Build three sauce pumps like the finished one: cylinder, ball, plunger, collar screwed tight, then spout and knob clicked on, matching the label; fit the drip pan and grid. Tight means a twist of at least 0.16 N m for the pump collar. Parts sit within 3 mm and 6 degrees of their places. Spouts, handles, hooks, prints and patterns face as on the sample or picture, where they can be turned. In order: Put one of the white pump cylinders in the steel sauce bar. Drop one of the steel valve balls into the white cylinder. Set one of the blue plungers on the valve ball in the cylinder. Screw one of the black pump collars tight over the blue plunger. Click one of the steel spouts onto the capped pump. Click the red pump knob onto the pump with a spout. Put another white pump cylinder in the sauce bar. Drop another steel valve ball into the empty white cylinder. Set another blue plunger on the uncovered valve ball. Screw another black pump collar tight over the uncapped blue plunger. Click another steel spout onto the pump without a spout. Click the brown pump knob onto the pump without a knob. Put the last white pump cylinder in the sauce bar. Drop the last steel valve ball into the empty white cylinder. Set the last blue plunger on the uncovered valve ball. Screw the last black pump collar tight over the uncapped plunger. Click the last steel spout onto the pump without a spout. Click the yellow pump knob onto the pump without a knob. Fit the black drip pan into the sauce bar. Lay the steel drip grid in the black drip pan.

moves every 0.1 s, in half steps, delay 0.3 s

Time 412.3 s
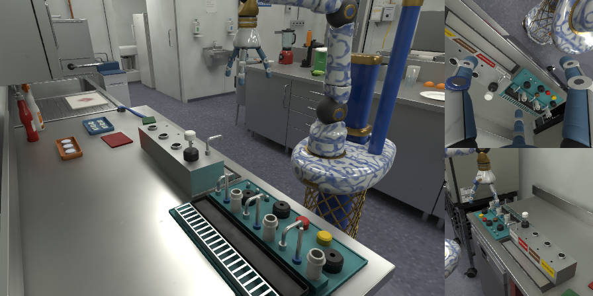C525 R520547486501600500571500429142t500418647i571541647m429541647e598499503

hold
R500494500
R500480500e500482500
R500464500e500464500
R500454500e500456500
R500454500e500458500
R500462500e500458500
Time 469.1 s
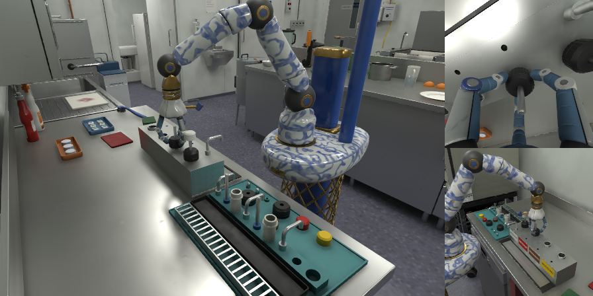C525 R459600475500600500446500416043t500472646i528514647m475515646e529499493

R496500499499608502500
R496500500499608502500
R496500500500608500500
R496500500500608500500
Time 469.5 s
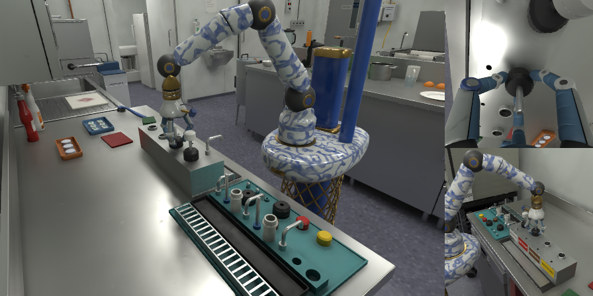C525 R459600475501600500402501480043t500471646i527514647m474513646e530499489

R495500502500606500500i478493491
R495500502500606500500
R497500503500608500500i479492491m523490490
R497500503500608500500
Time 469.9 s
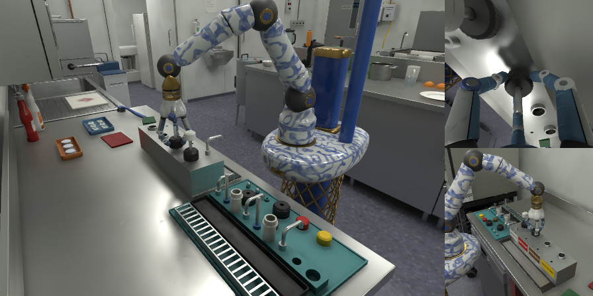C525 R459600475500600500418500557043t500471646i526515646m473513646e531500484

R497500503500608500500
R497500503500608500500
R497502503501608498500
R497502503501604498500t500517493i480491491m524491490
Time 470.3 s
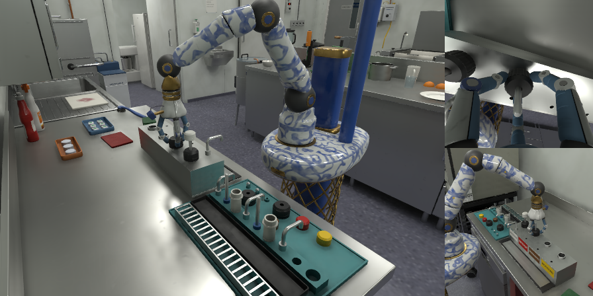C525 R458600475500600500483500599043t500471646i525515646m473513646e532501480

R499500502500588500500
R499500502502566501500t500512495i485492494m518493493
R499502504502536501500t500504499i494497498m506497498
Rt500499500i499500500m499499500
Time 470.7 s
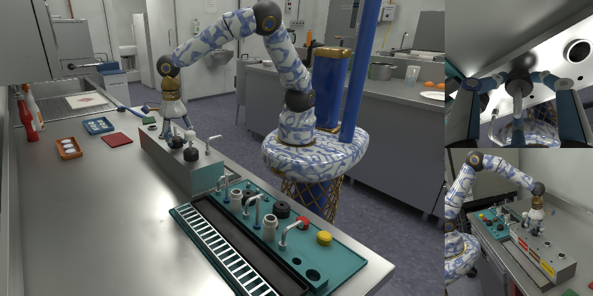C525 R458600475500600499558500582043t500472646i525516646m473514647e532503475

Rt500498500i500501500m499499500
Rt500498500i501501500m499500500
Rt500497500i502501500m499501500
R500500500t500496500i504502500m498502500
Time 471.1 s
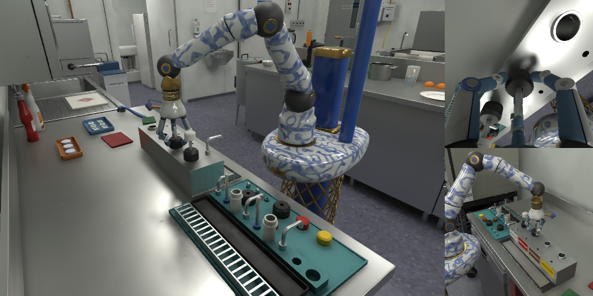C525 R458600475500600500575500566046t500471646i526516646m471515647e533504473

Rm498502500
Ri502501500
Ri501500500m500501500
R500500500498496499500t500499500m501501500
R500500500500476500500i501500500
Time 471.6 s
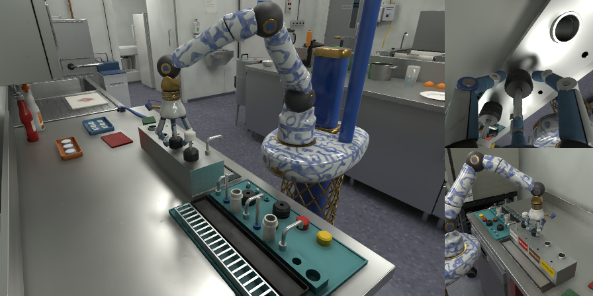C525 R458600475500600500574500567054t500466646i530518647m468516647e533504473

R500500500500450500500
R500498500500422500500
R500498500500404500500m501500500
R500498500500396500500
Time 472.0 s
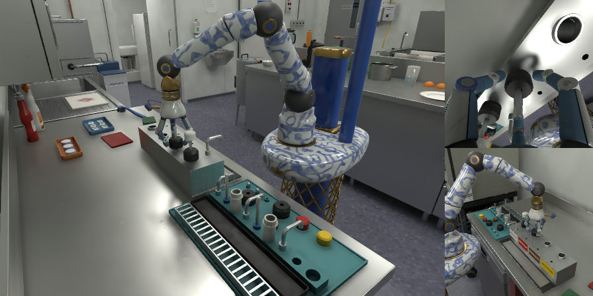C525 R458600475500600500565500576055t500465646i530518647m468517647e532503475

R500500500499392502500
R500498500499392502500
R500498500500392500500
R500500500500394500500
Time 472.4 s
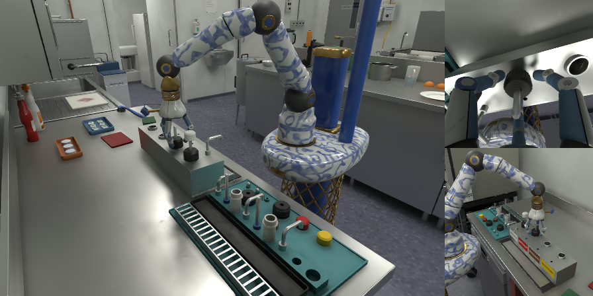C525 R458600475500600500500500600055t500465646i531518647m469517647e531501480

R500500500500394500500
R500498500499394502500
R500498500499392502500
R500500500500394500500
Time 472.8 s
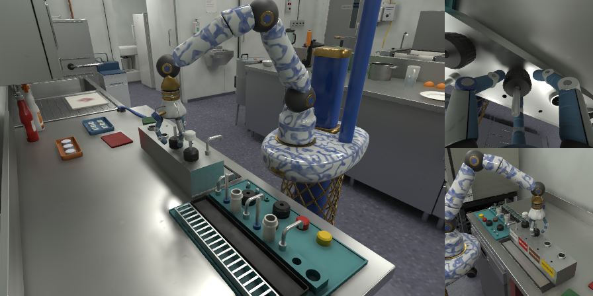C525 R458600475500600500428500569055t500465646i531518647m469517647e531500485

R500500500500394500500
R500500500502394501500
R500498500502394501500
R500498500500392500500
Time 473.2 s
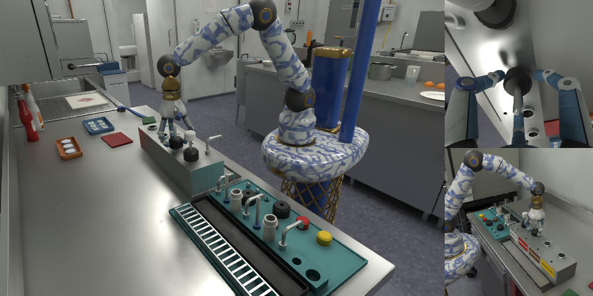C525 R458600475500600500400500496055t500465646i531518647m469517647e530500489

R500500500500392500500
R500500500500394500500
R500500500500394500500
R499500502500394500500
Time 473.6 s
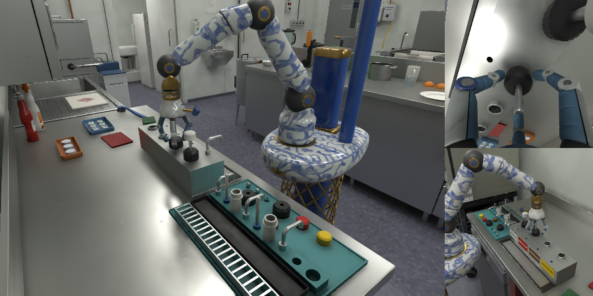C525 R458600475500600500434500425055t500465646i531518647m469517647e529499493

R500500500502392501500
R500498500502392501500
R500498500500394500500
R500500500500394500500
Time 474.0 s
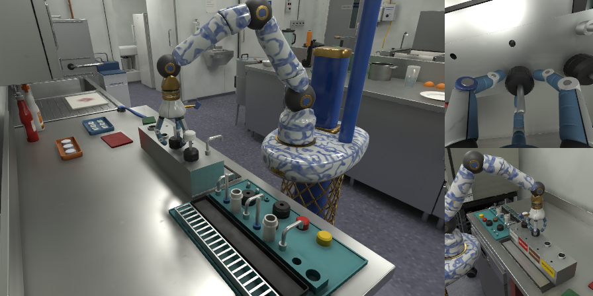C525 R458600475500600500508500400055t500465646i531518647m469517647e528499498

R500500500500392500500
R500500500500392500500
R500500500500396500500
R502500501500414500500
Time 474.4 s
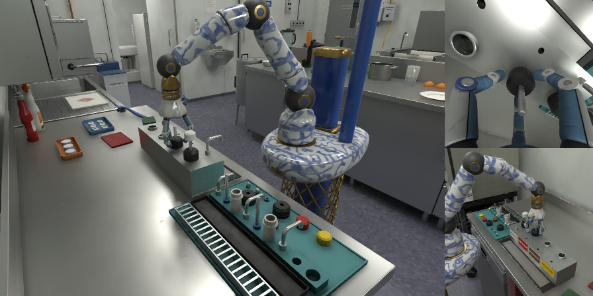C525 R458600475500600500577500436055t500465646i531518647m469517647e527500502

R502500501500436500500t500502501i498498500m503499500
R500500500500464500500t500507501i493496500m505497500
Rt500510500i491495500
Rt500506500i496497500m505497500
